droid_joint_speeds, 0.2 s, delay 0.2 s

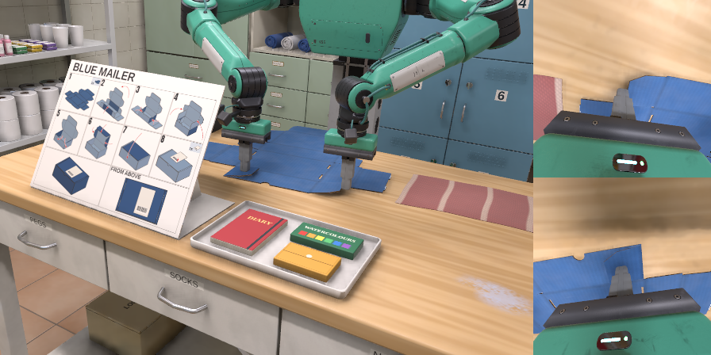R joints 79 16 -103 67 -94 72 51, 682 -75 20, 0 -1 -100, 4 -100 1, 0. L joints 85 28 -111 76 91 -66 -129, 671 180 24, 0 1 -100, 4 -100 -1, 0. Torso joints 665. Base. Camera 1708 418 468, -85 -36 -39, -41 91 4

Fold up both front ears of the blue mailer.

[0.00, -0.01, 0.00, -0.02, 0.00, 0.00, -0.01, 1.00, 0.07, -0.14, 0.09, -0.02, 0.04, -0.14, 0.11, 1.00, 0.000, 0.000, 0.000, 0.00]
